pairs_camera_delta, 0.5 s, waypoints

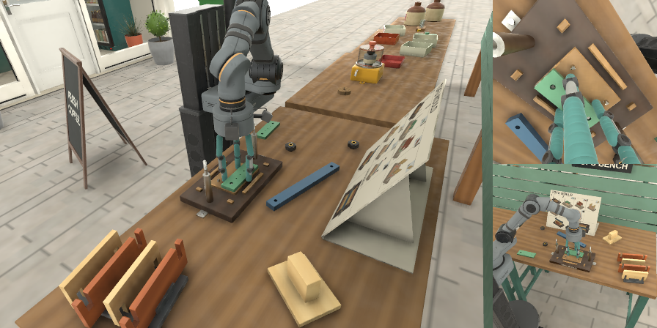R -26 24 863, 4 82 56, -85 -27 45, 60. Base. Camera 546, -4 -83 -56

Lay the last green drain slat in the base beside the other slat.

position x=+0 y=-5 z=-4 rotation rx=+0.0 ry=+0.0 rz=+0.0 grip=+10
